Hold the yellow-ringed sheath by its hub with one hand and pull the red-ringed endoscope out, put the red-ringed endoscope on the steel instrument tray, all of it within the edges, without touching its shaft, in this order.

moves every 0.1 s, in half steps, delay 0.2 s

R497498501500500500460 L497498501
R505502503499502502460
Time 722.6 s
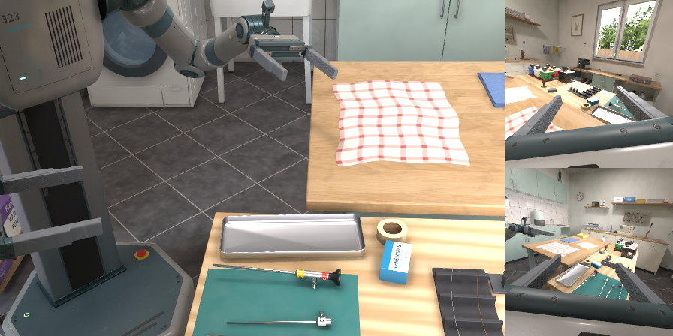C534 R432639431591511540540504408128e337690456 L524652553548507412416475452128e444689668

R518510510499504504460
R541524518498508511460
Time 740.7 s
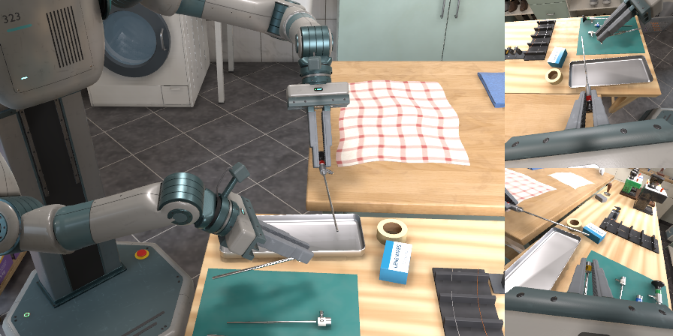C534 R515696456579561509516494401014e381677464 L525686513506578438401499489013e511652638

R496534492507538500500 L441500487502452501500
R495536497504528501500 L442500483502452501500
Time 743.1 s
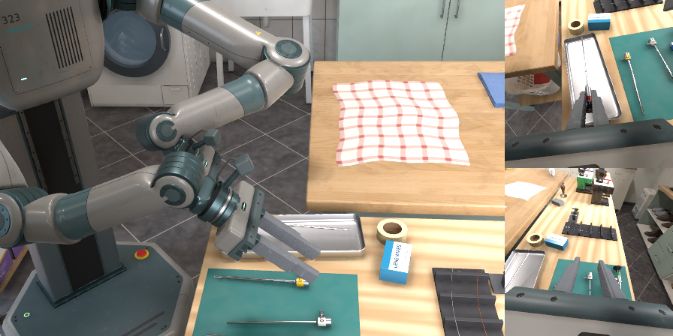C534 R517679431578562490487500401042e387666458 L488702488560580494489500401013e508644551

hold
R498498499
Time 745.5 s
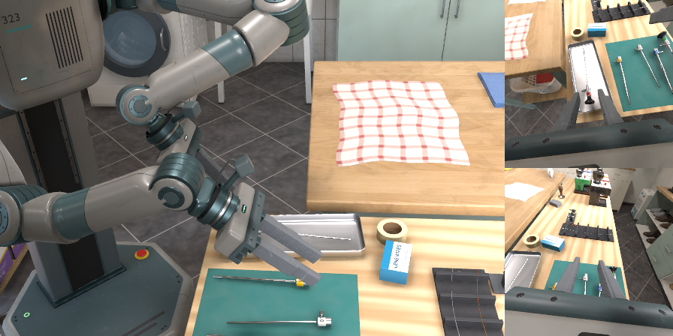C534 R517678429578562489487500401042e387666458 L479685488560580492488499401042e506607538

hold
hold
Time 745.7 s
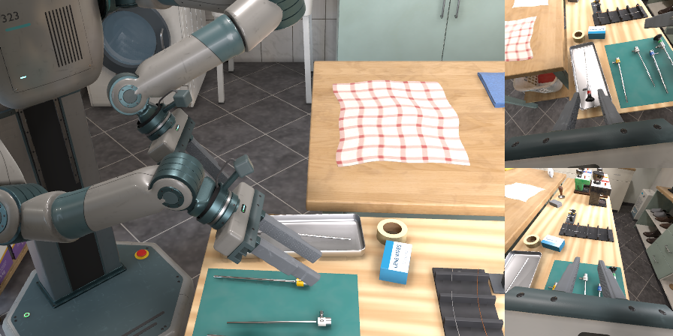C534 R517678429578562489487500401042e387665458 L476681489560580493489500401042e504599536

L497496501
hold
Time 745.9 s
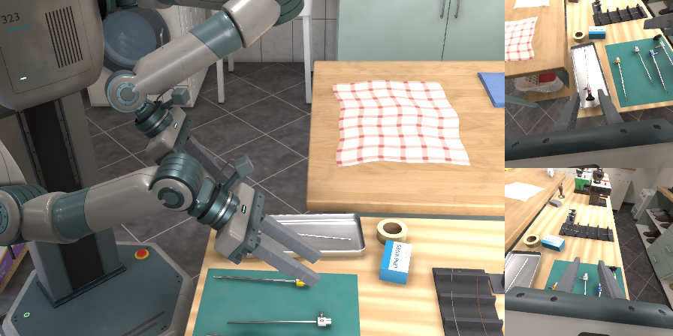C534 R517679429578562489487500401042e387666458 L476680489560580493489500401042e504598535

hold
hold
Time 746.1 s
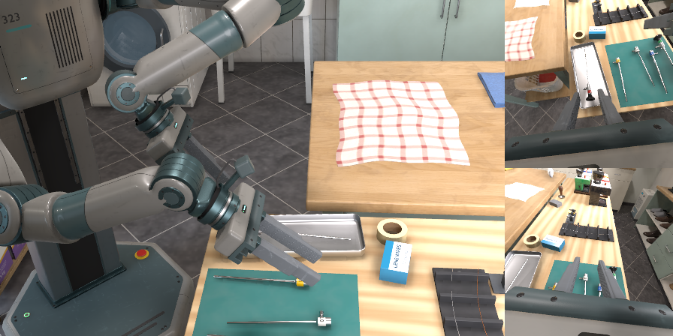C534 R517679429578562489487500401042e387666458 L476680489560580493489500401042e504598535

hold
hold
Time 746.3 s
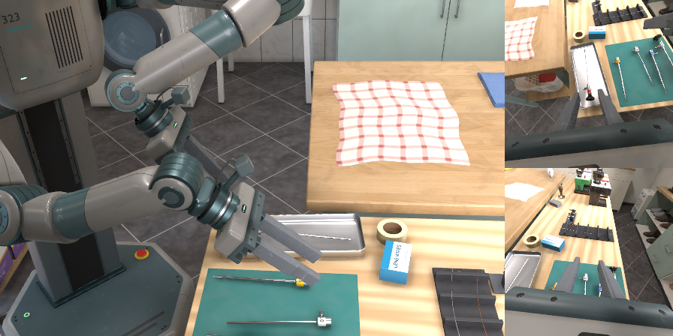C534 R517678429578562489487500401042e387666458 L476680489560580493489500401042e504598535

hold
hold
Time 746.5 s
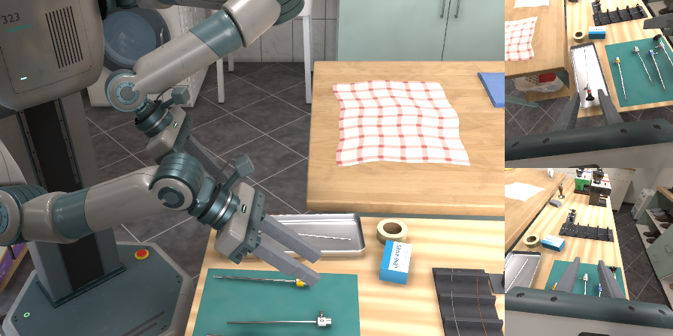C534 R517679429578562489487500401042e387666458 L476680489560580493489500401042e504598535

hold
hold
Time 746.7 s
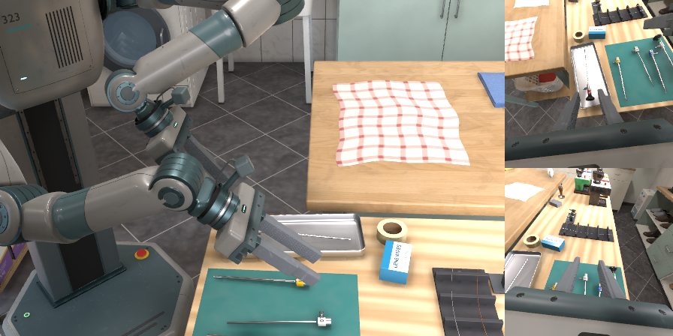C534 R517679429578562489487500401042e387666458 L476680489560580493489500401042e504598535

hold
hold
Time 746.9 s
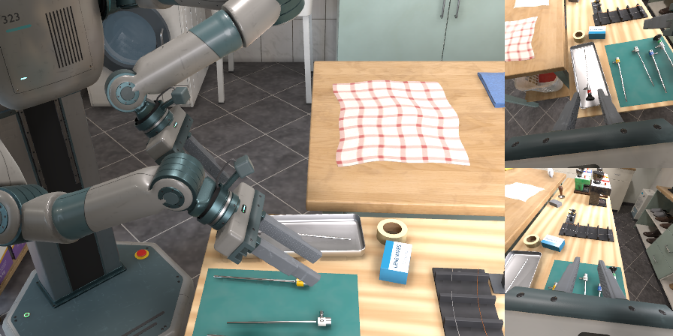C534 R517679429578562489487500401042e387666458 L476680489560580493489500401042e504598535

done
